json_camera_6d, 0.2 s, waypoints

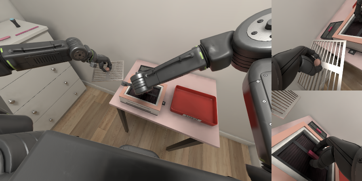R 47 -1 556, 0 57 82, 39 -75 53, 28, tips 13 19 105, 20 59 106, 5 60 105, -9 34 56, -18 33 50. L -174 -123 586, -1 57 82, -62 64 -45, 10, tips 14 -31 103, 22 -55 105, 4 -51 105, -8 -36 47, -18 -35 43. Base. Camera 1326, 0 -57 -82
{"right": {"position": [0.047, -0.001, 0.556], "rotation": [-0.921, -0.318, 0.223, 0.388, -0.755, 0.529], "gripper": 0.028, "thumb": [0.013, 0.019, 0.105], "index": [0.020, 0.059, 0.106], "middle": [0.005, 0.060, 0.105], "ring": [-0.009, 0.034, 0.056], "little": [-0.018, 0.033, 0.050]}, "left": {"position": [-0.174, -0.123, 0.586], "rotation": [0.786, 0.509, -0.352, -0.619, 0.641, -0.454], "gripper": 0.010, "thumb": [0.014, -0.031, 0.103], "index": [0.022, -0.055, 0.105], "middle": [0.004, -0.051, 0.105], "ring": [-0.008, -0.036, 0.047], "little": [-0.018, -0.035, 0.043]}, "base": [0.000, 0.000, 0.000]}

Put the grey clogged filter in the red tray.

{"right": {"position": [0.046, -0.001, 0.556], "rotation": [-0.922, -0.317, 0.224, 0.388, -0.755, 0.529], "gripper": 0.027, "thumb": [0.013, 0.019, 0.105], "index": [0.020, 0.057, 0.106], "middle": [0.005, 0.060, 0.105], "ring": [-0.009, 0.034, 0.055], "little": [-0.017, 0.033, 0.050]}, "left": {"position": [-0.174, -0.123, 0.586], "rotation": [0.786, 0.508, -0.352, -0.619, 0.642, -0.453], "gripper": 0.000, "thumb": [0.014, -0.035, 0.102], "index": [0.020, -0.050, 0.104], "middle": [0.005, -0.049, 0.104], "ring": [-0.008, -0.035, 0.047], "little": [-0.018, -0.035, 0.043]}, "base": [0.000, 0.000, 0.000]}
